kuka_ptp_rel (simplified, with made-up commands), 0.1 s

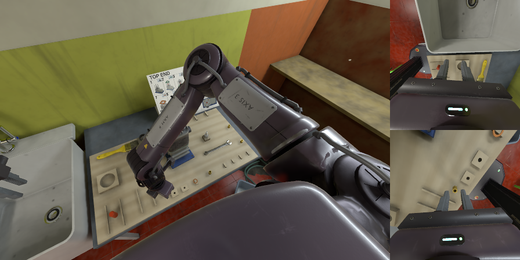R joints 97 -1 -132 104 -48 -2 -112, 341 5 840, 0 -1 -100, -83 -55 0, 28. L joints 132 57 -138 100 -75 19 29, 477 362 1053, 0 0 -100, 99 -12 0, 30. Torso joints 792. Base. Head -28 52. Camera 123 -32 1496, 54 -29 -79, -47 -88 0

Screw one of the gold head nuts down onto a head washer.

R: PTP_REL {A1 -0.06, A2 0.08, A3 0.15, A4 -0.01, A5 -0.17, A6 -0.02, A7 -0.06}
